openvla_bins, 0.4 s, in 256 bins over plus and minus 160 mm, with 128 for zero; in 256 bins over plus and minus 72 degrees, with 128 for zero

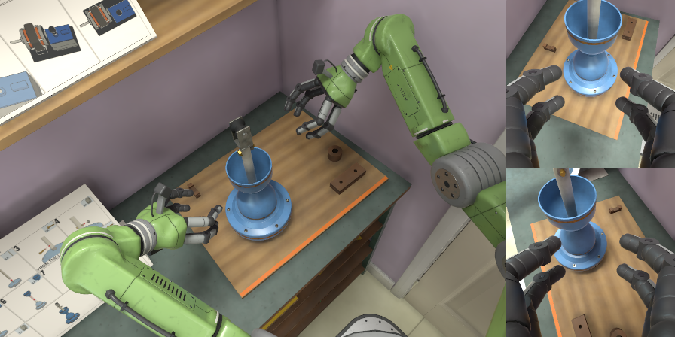R 109 -113 822, -64 60 48, -29 -77 58, 59, tips 18 -37 147, 18 38 146, -18 38 147, -18 -38 147. L -109 84 723, 50 -19 84, 83 39 -40, 59, tips 18 38 147, 18 -38 147, -18 -38 147, -18 38 147. Base. Camera 1786, -12 -56 -82

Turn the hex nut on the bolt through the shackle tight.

done
